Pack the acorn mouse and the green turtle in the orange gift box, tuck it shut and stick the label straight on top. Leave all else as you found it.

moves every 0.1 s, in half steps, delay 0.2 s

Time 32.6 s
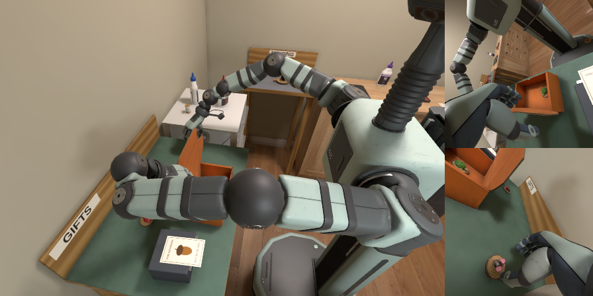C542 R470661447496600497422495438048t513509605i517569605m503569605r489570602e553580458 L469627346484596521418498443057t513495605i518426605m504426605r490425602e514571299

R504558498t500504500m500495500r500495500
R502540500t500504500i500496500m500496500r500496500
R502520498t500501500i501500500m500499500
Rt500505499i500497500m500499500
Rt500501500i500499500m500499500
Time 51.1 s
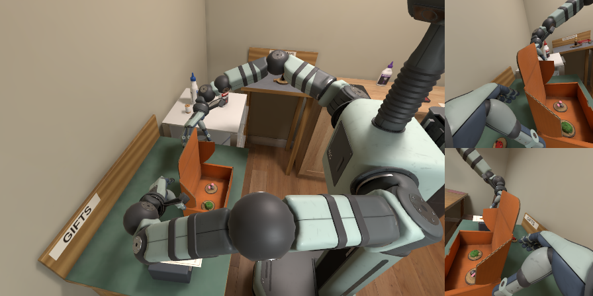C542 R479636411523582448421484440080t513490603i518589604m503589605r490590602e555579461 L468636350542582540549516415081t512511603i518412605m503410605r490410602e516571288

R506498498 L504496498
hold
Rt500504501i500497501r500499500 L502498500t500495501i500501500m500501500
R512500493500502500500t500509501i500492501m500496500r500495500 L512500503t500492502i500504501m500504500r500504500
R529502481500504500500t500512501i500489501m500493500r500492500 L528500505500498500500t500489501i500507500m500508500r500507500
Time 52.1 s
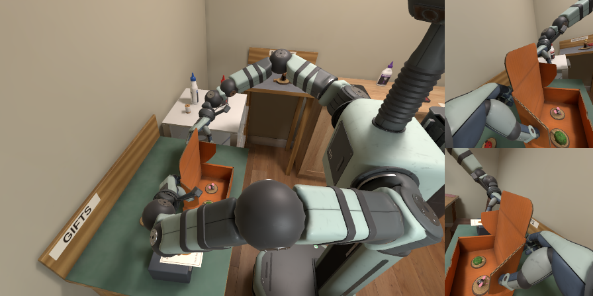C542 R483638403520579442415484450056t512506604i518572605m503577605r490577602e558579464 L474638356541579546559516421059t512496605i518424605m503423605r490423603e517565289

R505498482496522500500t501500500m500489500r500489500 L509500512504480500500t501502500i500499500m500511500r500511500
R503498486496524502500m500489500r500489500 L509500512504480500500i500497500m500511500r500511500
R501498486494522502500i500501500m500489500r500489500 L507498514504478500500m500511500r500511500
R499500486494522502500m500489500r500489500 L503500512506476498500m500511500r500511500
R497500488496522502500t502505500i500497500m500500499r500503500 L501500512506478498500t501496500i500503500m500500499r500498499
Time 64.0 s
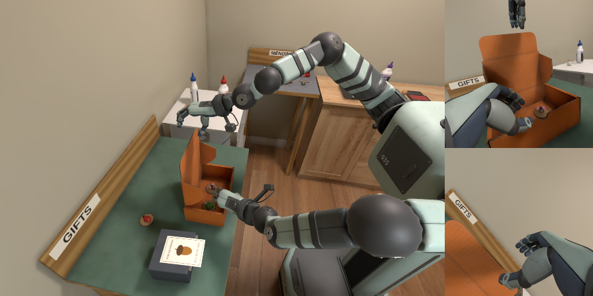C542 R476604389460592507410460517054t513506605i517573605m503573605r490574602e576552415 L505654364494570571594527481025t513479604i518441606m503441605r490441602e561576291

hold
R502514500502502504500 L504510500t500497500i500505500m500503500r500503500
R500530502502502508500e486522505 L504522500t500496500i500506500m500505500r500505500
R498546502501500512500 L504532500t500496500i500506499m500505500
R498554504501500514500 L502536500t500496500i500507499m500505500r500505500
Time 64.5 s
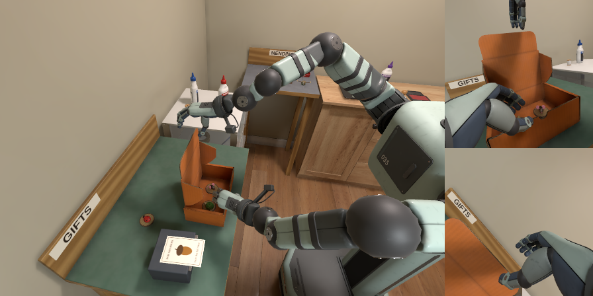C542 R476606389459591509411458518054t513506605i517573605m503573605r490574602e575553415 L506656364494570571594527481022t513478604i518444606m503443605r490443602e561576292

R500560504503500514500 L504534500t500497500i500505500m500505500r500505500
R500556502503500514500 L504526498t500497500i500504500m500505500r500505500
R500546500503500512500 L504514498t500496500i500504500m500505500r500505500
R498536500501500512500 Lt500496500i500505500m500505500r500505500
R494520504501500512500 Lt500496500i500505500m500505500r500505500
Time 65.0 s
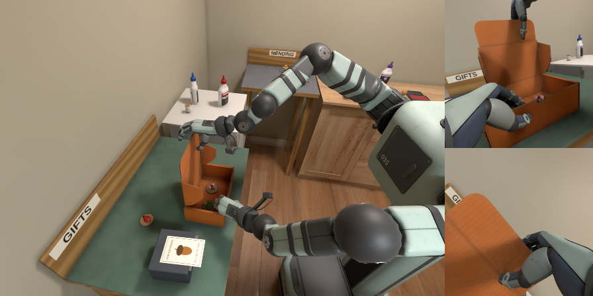C542 R474620390448585511417447517054t513506605i517573605m503573605r490574602e571560416 L506664364494570571594527481009t513473604i518452605m503451605r490450602e559584293

R486506505501500512500 L502498502t500496500i500504500m500505500r500505500
R470502507503500516500 Lt500497499i500502499m500501499r500505500
R460504508505500520500 Lt501489496i499507497m500502498r500505500
R462510508505500524500 Lt502482492i499512494m500503497
R472518507505500526500 Lt502481491i499514493m500505497
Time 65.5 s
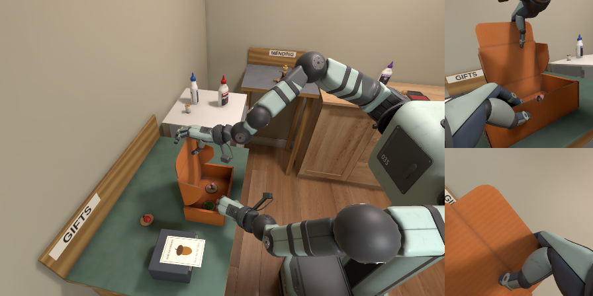C542 R470624391439578512423438516055t513505604i518573605m503573605r490574602e568565415 L506664364493570571594527482001t513469605i518455606m503457605r489457602e559584293

R488528505505500524500 Li499515493m501505498r501504498
R500540502505500520500t501503500 Lt500483493r501505498
R508552500505500516500i500497500 Li497516493
R514562499504500510500 Lm500506497
R514556499502500508500t500499500
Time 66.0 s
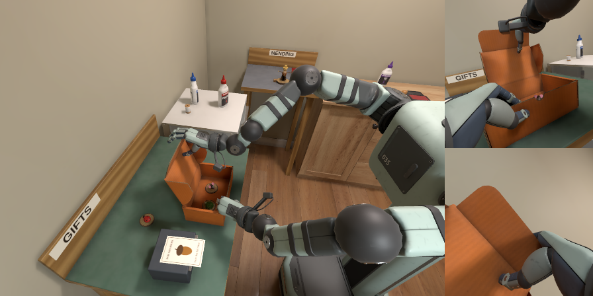C542 R463627392423562515440421513056t513506604i518576605m503573605r490574602e565574411 L506664364493570571594528482000t514466603i515456605m504457604r489460603e559584293

R514546499502500506500t500499500i500497500
R510528498 Lt497481491i495514493m500503498
R510512500500500498500
R518488499499498488500i500496501m500497500r500498500
R530466495497500476500i500495501m500496500r500497500
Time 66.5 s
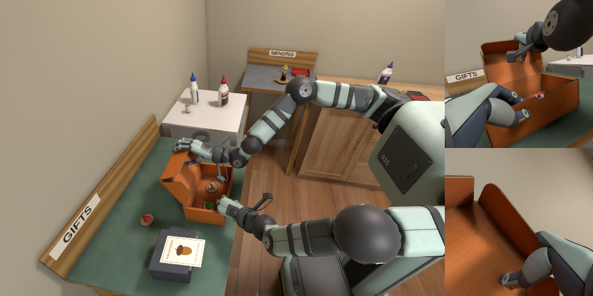C542 R466636392419556516445417512057t513506604i518575605m503576605r490576602e563582409 L506664364494570571594527481000t516467604i518456605m503458604r489461602e559584293

R540456492493500468500 Lt498483492m501504498r501504498
R544450490491500466500m500499500
R544438492495500474500
R542426492497500484500i500501500m500501500r500501500e527450527
R538418490498500492500i500502499
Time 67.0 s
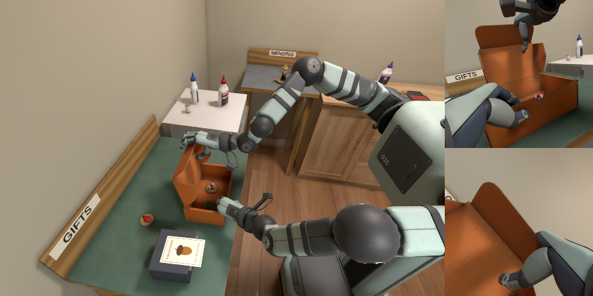C542 R475627390435575513427433515053t513506604i518570606m504572605r490573602e567569416 L506664364494570571594527481000t514467603i516456605m504458604r489461602e559584293

R532416489500500494500
R515430487498500492500i500502500
R493446486497500486500 Lt498482492
R469456487497500482500
R452464488497500480500
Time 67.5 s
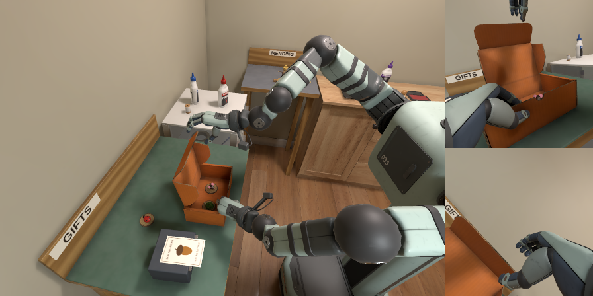C542 R482608387442581511421441516055t513505604i518573605m504573605r490574602e574556420 L506664364494570571594527481000t514467603i515456605m504458604r489461602e559584293

R446484492497500482500
R446502494497500484500 Lt497483492
R448524494497500482500
R452536494495500482500
R470526495
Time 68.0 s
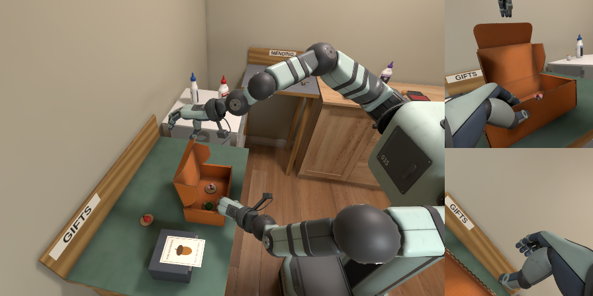C542 R469604384457590509412456517055t513505604i518573606m504573605r490574602e572558411 L506664364494570571594527481000t513467603i515456605m504458604r489461602e559584293

R492508500
hold
hold
hold
hold
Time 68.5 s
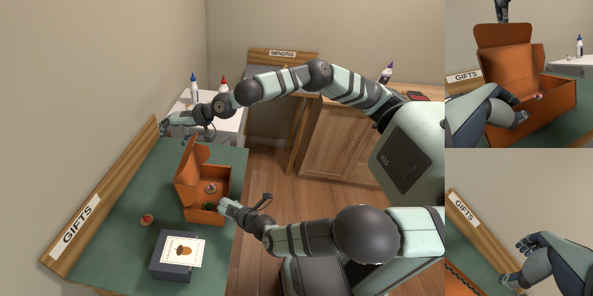C542 R463608383463593507409462518055t513505604i518573606m504573605r490574602e568566402 L506664364494570571594527481000t513467603i515456605m504458604r489461602e559584293

L500500498
Lt497483493m500503499r501505497
L500498500
hold
hold
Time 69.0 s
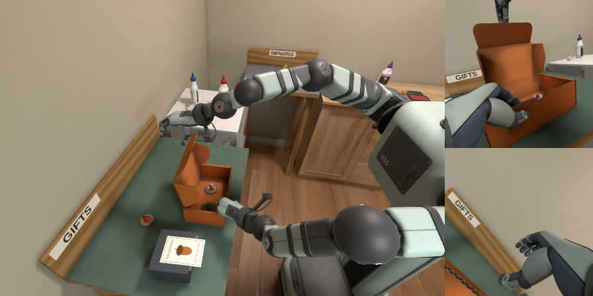C542 R463609383463593507409462518055t513505604i518573606m504573605r490574602e568566402 L506664364494570571594527481000t513467603i515456605m504458604r489461602e559584293

hold
R516510491500496500500
R529522483500490498500
R539520484500492496500
R544514490498496494500
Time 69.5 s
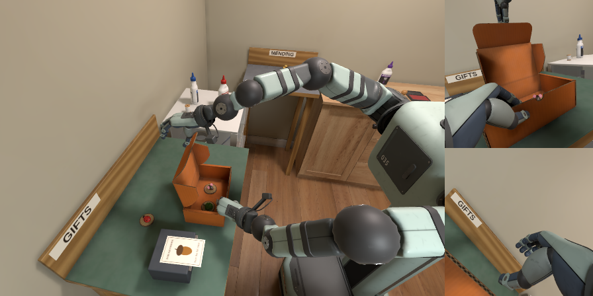C542 R465610382463593507409463516055t513505604i518573606m504573605r490574602e568565403 L505664364494570571594527481000t513467604i515456605m504458604r489462602e559584293

R546512492498498492500
R546512494498500492500e503494518
R546514492498500490500e501498516 L502498500
R544516494498500490500
R542520494498500492500
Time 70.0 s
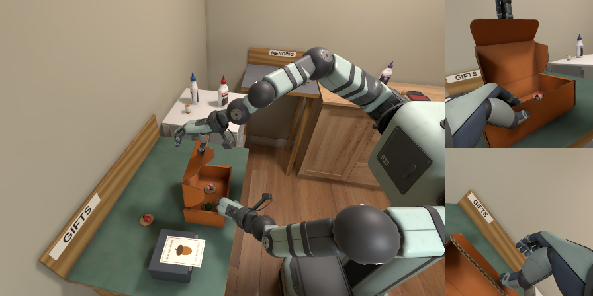C542 R476615379469595504406469514054t513506604i518573606m504573605r490574602e570561411 L506664364494570571594527481000t513467604i515456605m504458604r489462602e559584293

R542524494498500494500
R540524494498500494500 Lt496482492i501515493r502504498
R538526496498500492500t500498501
R534532495499500488500
R528536497499500486500t500497500 Li500513494
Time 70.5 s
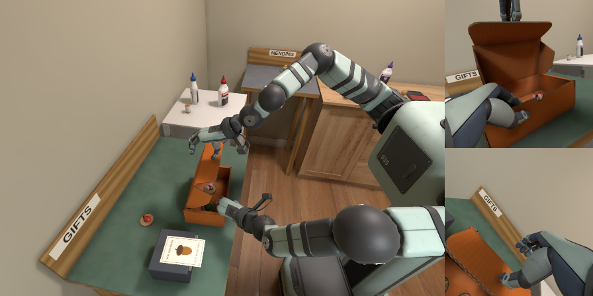C542 R486620378475597503404475514053t513507604i518573606m504573605r490574602e571559415 L506664364494570571594527481000t513467604i516456605m504458604r489462602e559584293

R518538497499500482500t500497500
R508538498497500480500
R498540502495500478500
R490542504497500476500
R484542503497500480500
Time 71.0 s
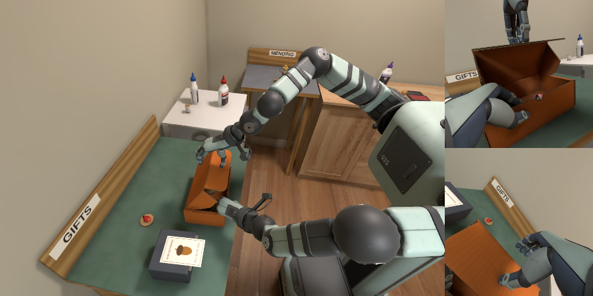C542 R492631377492600501401491514056t512504605i518573606m504573605r490574602e570562415 L506664364494570571594527482000t513467604i517456605m504458604r489461602e559584293

R482540503499500486500t500502500
R488526503t500505500
R496512504500500500500t501507500
Rt501509500
Rt501510500
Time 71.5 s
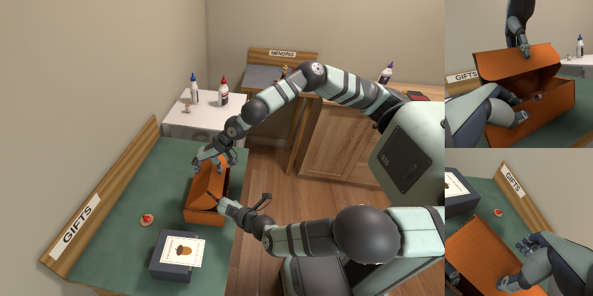C542 R489639377506600499401506514062t512499604i518573606m504573605r490574602e566569408 L505664364493570571594527482000t513467604i517456605m504458604r489461602e559584293

R500500502t501509500
Rt500506500m500499500r500499500 Lt497485494i500512495
R500500500t500502501i500496500m500496500r500496500 Lt499494498i500505498m500501499r500502499
R502502500500498502500t500501501i500493500m500492500r500492500 Lt500501500i499500500m500499500r500499500
R504502498i500490500m500490500r500490500 Li499499500
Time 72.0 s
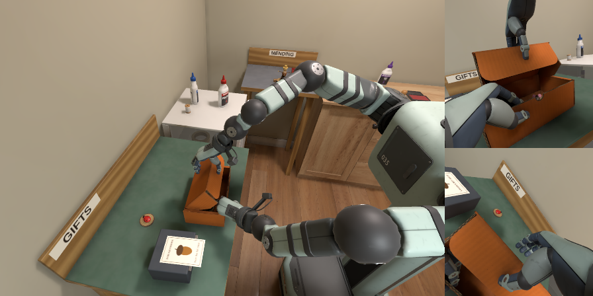C542 R489639377506600499401506514056t513504604i518573606m504573605r490573602e566570408 L506664364493570571594527482000t513467604i518456605m504458604r489461602e559584293

R506500500500498502500t501502500i500490500m500490500r500490500 L502496500500500502500m500499500r500499500
R506498500t501507501i500501500m500502500r500497500 L504480494502500510500t499500500i500499500m500499500r500499500
R506498500t501510501i500502500m500504500 L511458486503500518500t500502500i500498500m500498500r500498500
R506498500 L523448469503500522500t500506500i499493499m500493500r500493500
Rr500501500 L536450454503500524500t500510500i500489498m500489500r499486501
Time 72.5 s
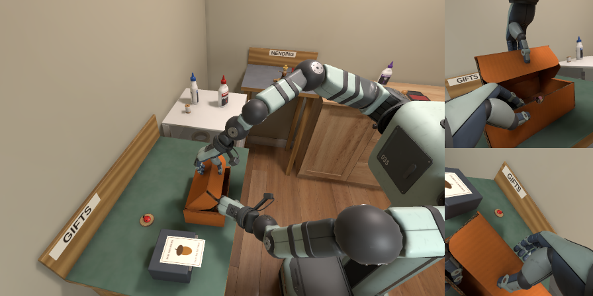C542 R490640377506600499401506513049t513502604i518564606m504564605r490562602e566569409 L506662363490569571593532482002t513469604i517453606m504456605r489459602e560584292

R502500500t500507500 L541456442501500522500i500490500m500488500r501485498
Rt500508499i500498499m500498499r500499500 L537462438499498520500i501495500m500493500
R508508500503500512500i500497499r500498500 L516476449495494516500r501495499
R518516499505500526500t501506500m500498500 L494492464489488512500
R524520497505500534500 L481500473488486509500r500501501
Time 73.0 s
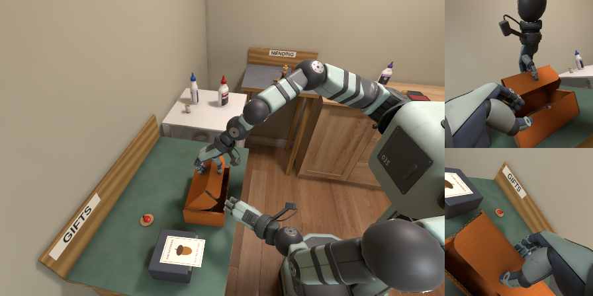C542 R491640377505600499401505513045t512507605i518565605m504566605r490563602e567569410 L514650349476566571585550483024t513479604i517442605m504442605r489441602e563577282

R526524497502500536500e499512528 L479502475486486509500
R524526497503500534500t501508500i500496500m500497500 L477502471486486509500r500501500
R522526497505500534500 L477502469486484509500
R520528497505500534500r500498499 L477502469484484509500
R520530497505500534500 L477502469484484509500
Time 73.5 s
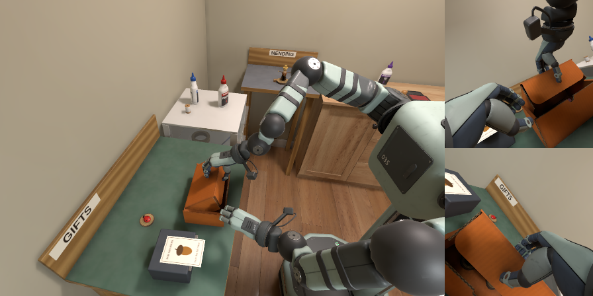C542 R495645376479598503403478513044t512508605i518564605m503565605r490563602e567570417 L509650342463571560582555487024t513480604i518443605m504442605r490442602e564574280

R518532497504500536500 L477500471483484511500
R516530499505500534500 L477500473485484511500
R510520498501500524500 L477502473486486509500
R506508498500500510500 L479502473486486509500
L479500471484484509500
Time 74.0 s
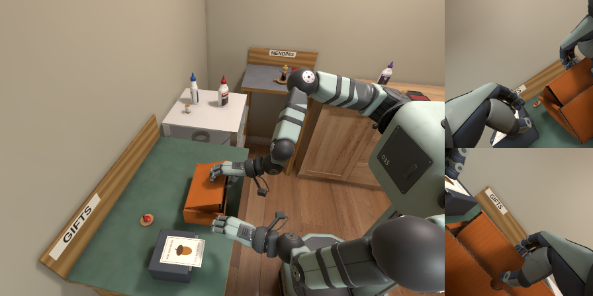C542 R498653376448585507416447511043t513509605i518564605m503565605r490562602e564577413 L501651332447574541578561491024t513480604i518443605m504442605r490442602e564573281

R502498500 L477502471484484509500
L475500471485484511500
L477502469485484511500
L475502469483482511500
L475504467481482511500
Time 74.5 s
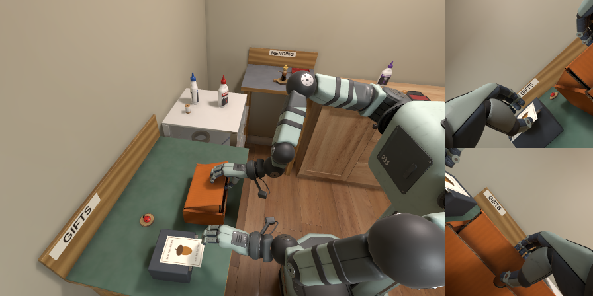C542 R498654376446584507417446511043t513509605i518564605m503565605r490562602e564579412 L494652323436573522574567492024t513480604i518443605m504442605r490442602e564573282

L483502475488488507500
hold
hold
hold
hold
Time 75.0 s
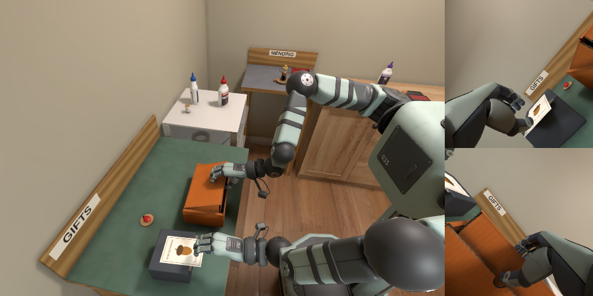C542 R498654376446584507417446511043t513509605i518564605m503565605r490562602e564579412 L489652317430571508570571493024t513480604i518443605m504442605r490442602e563575282

hold
L502500502
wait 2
R506498502498500494500t501506500m500497499r500500501 L504514502
R508498504499498488500t501502500i500499500m500499500r500500501 L506528502500498500500
R512504503499498486500t500499500i500501500m500501500r500500499 L502532502
R514512501499500488500r500500499 L496524504
R514516501498500490500t499500500r500501499 L488514503
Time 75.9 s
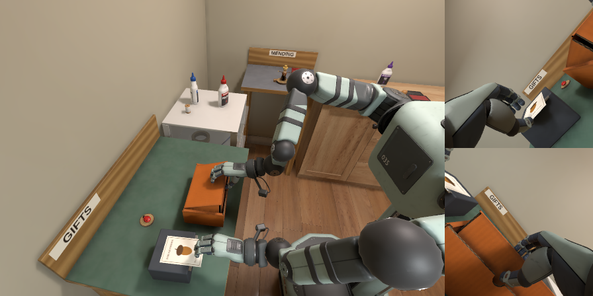C542 R499653376449586506415449511044t513508605i518564605m503565605r490563603e564577413 L490656317430571507571570493024t513480604i518443605m504442605r490442602e562578283

R512518501498500490500t500499500i500501500m500501500 L484506503
R512520501499500488500t500497500i500502500m500501500r500503500 L490500502
R510518498499500488500t500494500i500507500m500506500r500507500
R510516500498500490500t500492499i500513499m500511499r500513501
R510514500498500492500t500490500i500513500m500514499r500515501
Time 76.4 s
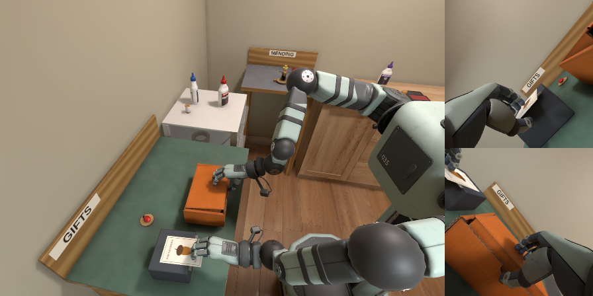C542 R502658376459591505410458511049t513506605i518567605m503569606r489564601e565577414 L487660317430571507571570493024t513480604i518443605m504442605r490442602e561582284

R508512500498500494500t500490499i500511500m500516498r500514500
R506508500498500494500t500493499i500506500m500514498r500510500
R504504500t500497499i500504500m500509499
Rt500500501m500498501r500502500
R502500500m500494502
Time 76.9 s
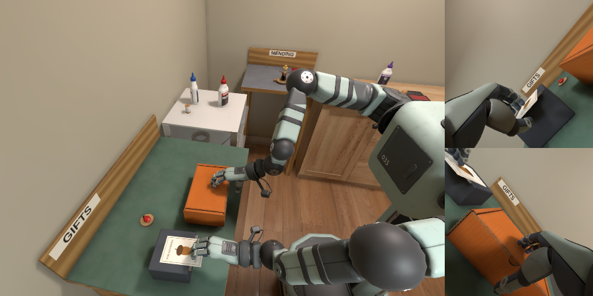C542 R504662375466594504407465511080t513493604i518585605m503589604r489584602e564578415 L487659318430571507571571493024t513480604i518443605m504442605r490442602e561582284

Ri499499500
hold
Rm500497500
R504482500m500496500 Lt500498500i500502500m500502500r500503500
R508450500i500499501e508474510 Lt500496500i500503500m500504500r500505500
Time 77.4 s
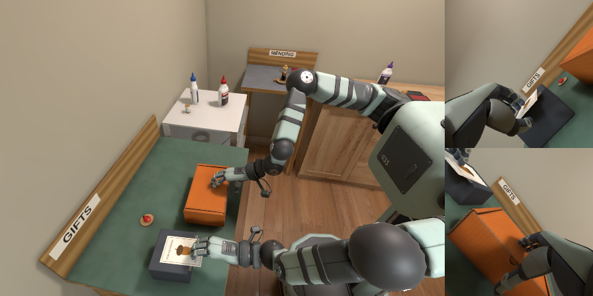C542 R504662375466594504407466511080t513493604i518587605m503588605r489586602e564578415 L487659317430571507571571493024t513480604i518443605m504442605r490442602e561582284

R504438508500496498500e515462527 Li500503500r500505500
R495452520502488494500m500501500e518468543 Lt500496500i500503500m500504500r500505500
R489474528502482492500 L502496502i500503500m500504500r500505500
R485486529502478492500 L502492502t500497500i500504500m500504500r500505500
R485488529502478492500 L502488500t500497500m500504500r500505500
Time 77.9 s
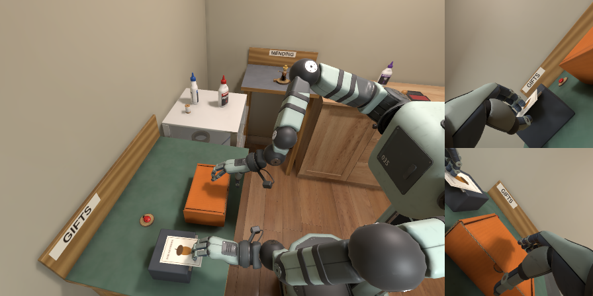C542 R504652377468595503406468507079t513493604i517585606m503585605r489586602e567571420 L487659317430571507571571493017t513476604i517446605m504447605r490448602e561582284

R485488529502478492500 L502484500t500497500i500504500m500504500r500505500
R485488529502478492500 L500474500t500497500i500504500m500504500r500505500
R485488531502478490500 L496460500t500497500i500504500m499504500r500504500
R483488531502476490500 L494448500t500496500i500504500m499504500
R485488531502476492500 L492444502i500504500m500504500e513474475
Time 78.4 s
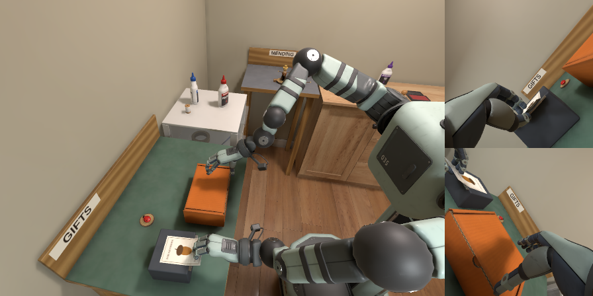C542 R500649384475597500404475487079t513493604i517584606m503586605r489586602e572568433 L486656318430571507571571493007t513471604i517451605m504453605r490456602e562580282

R485488529500478492500 L488440501t500496500i500504500e515476471
R485490527500480492500 L486436503t500496500i500504500
R485490527502478490500 L482430505t500496500m500501500
R483490529502478490500 L480424511t500498499
R483490531502478490500 L487434533t500493498i500505498m500502499
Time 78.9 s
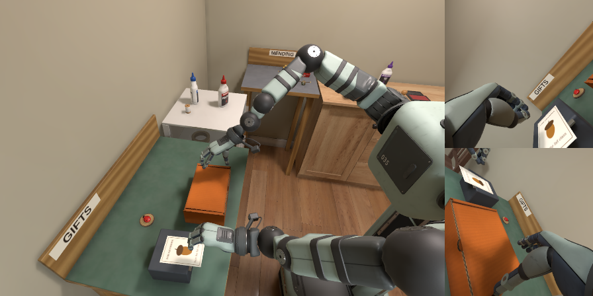C542 R495646392483598497407483468079t513493604i517584606m503586605r489586602e575568439 L483643318430571507571571493000t513467604i518456605m503458605r490458602e566571276

R483490531502478492500 L499458564t500495499i500504499
R483490531502476492500 L512480589t500496499m500501500
R481490533502474490500 L520496599498502500500m500501500
R487490527502480490500 L524502599e476532549
R495494512502490496500 L526502597e476538553
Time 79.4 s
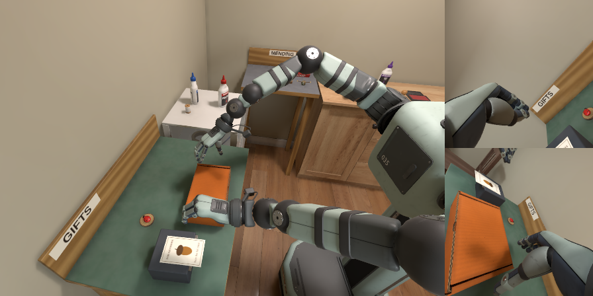C542 R490644400493600497416492447079t513493604i517584606m503586605r489586602e575569439 L480627331430571507571571493000t512465605i518457606m503459605r490458602e567567279

L526502595e480540557
R504496498500500500500 L528502597500502502500e481540563
L526502597
L524500597
L520508583
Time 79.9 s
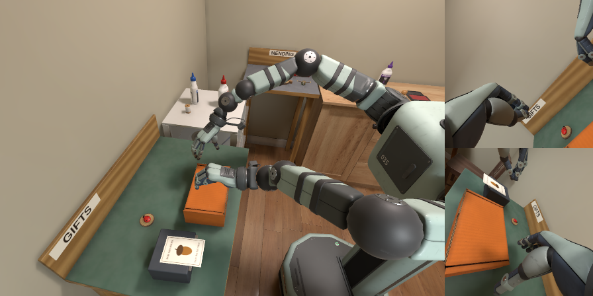C542 R488642404497600498421497439079t513493604i517584606m503586605r489586602e573570437 L486628357430571508570571492000t512465604i518457606m503459605r490458602e561576293

L516522557502502500500
L511524528
L506510508
hold
L502498496
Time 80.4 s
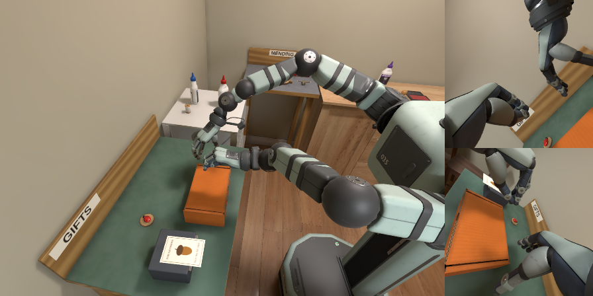C542 R488642404497600498421497439079t513493604i517584606m503586605r489586602e573570437 L490632376430571509570571491000t512465604i518458606m503459605r490458602e559584307

hold
hold
hold
R502498496 L502498494
hold
R502498496 L502498494
